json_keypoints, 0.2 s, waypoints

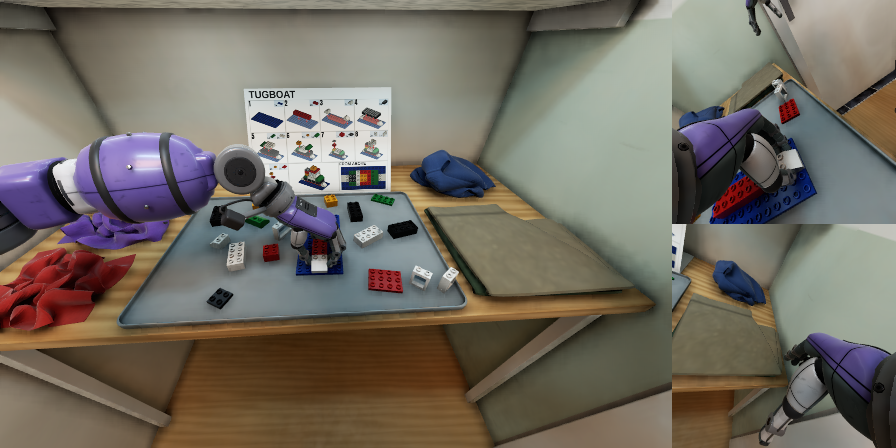R 512 -335 166, 0 0 -100, 99 -14 0, 96, tips 15 -12 123, 21 106 124, 4 106 125, -13 107 122. L 475 168 29, 1 -3 -100, -38 92 -3, 25, tips 15 -27 123, 23 -67 125, 7 -67 124, -10 -42 56. Base. Head 21 39. Camera 202 30 370, 72 27 -63, 35 -94 0
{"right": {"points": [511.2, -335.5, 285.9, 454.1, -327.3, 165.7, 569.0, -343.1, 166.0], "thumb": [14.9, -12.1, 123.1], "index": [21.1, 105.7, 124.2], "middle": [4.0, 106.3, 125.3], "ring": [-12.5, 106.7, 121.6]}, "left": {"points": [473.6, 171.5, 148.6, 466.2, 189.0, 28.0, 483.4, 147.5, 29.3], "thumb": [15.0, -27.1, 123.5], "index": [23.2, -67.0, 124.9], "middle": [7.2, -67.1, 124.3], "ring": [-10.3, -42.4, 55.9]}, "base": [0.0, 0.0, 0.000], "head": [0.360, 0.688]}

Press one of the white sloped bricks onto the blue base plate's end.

{"right": {"points": [512.9, -335.2, 285.4, 455.6, -327.1, 165.4, 570.5, -342.9, 165.5]}, "left": {"points": [474.3, 171.9, 145.7, 468.4, 183.6, 25.4, 480.2, 154.9, 26.0], "thumb": [16.0, -38.1, 120.5], "index": [22.7, -62.0, 124.4], "middle": [6.7, -61.6, 122.8], "ring": [-10.3, -42.4, 55.8]}, "base": [0.0, -0.1, 0.000]}
